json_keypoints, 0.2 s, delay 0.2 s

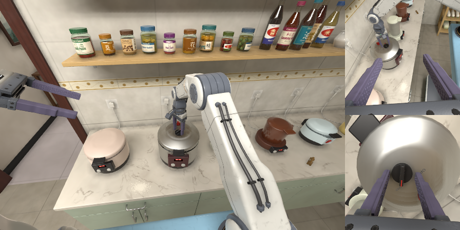R 813 -113 248, 0 0 -100, 81 59 0, 49. L 572 208 622, 22 -79 -57, -96 -27 0, 80. Camera 245 -10 827, 77 -9 -63, -12 -99 0
{"right": {"points": [813.8, -113.0, 368.3, 785.6, -133.3, 248.4, 841.2, -93.0, 248.2]}, "left": {"points": [545.6, 303.4, 690.5, 524.0, 195.0, 622.0, 620.3, 221.9, 622.0]}}

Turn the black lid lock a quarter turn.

{"right": {"points": [799.1, -131.8, 393.7, 763.5, -148.4, 270.0, 843.3, -90.9, 278.8]}, "left": {"points": [545.4, 303.3, 690.6, 523.8, 194.9, 622.1, 620.1, 221.9, 622.1]}}
